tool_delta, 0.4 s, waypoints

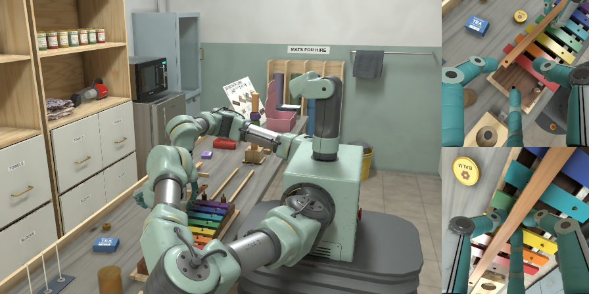R -120 560 1173, -4 100 2, 93 5 -36, 20, tips 0 -20 147, 14 10 145, -13 10 145. L -156 465 970, -22 71 67, 66 -39 63, 50, tips 0 33 147, 28 -17 146, -28 -17 147. Base. Camera 665, 0 30 95, 100 1 0

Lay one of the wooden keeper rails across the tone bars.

R502500500500500500485t500507497i498496498m502496498 L500500500500500500501t500500500i500500500m500500500 B500500500
